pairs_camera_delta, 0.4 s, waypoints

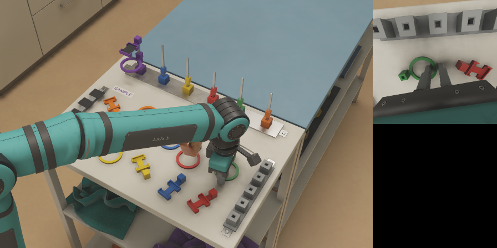R 98 139 1320, 1 67 74, -38 69 -61, 19. Camera 1089, -1 -67 -74

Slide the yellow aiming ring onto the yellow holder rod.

position x=-1 y=-7 z=-8 rotation rx=+0.4 ry=+0.0 rz=+0.3
